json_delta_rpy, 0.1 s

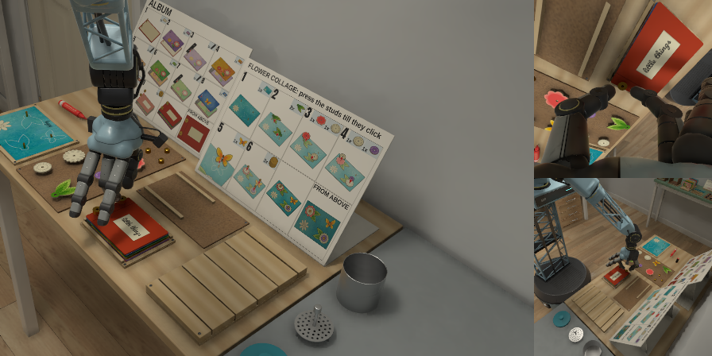R 753 38 893, -2 -1 -100, -94 -35 2, 24, tips 0 -25 176, 30 124 157, 0 23 178, -30 124 157. Base. Camera 110 -757 1666, 67 45 -59, 61 -79 10

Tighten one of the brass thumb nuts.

{"arm": {"position": {"x": -0.2, "y": -0.4, "z": -4.4}}}
